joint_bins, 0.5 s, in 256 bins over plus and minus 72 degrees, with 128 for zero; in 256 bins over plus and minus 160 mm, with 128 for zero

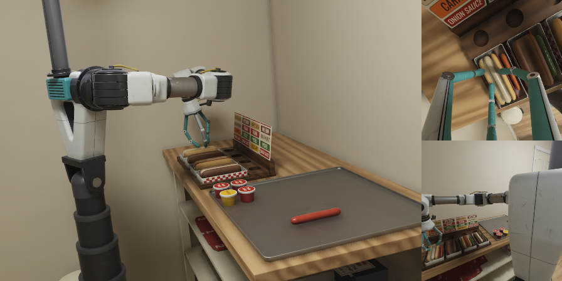R joints 84 11 -83 75 -110 94 60, 593 55 68, 18 -10 -98, -98 -6 -17, 38, tips 0 -25 199, 23 13 199, -22 12 199. Torso joints 386. Base. Camera -625 -1296 504, 67 71 -23, 71 -70 -10

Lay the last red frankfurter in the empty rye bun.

131 143 130 146 132 133 130 57 128 128 128 128 128 128 128 128 128 128 128 128 128
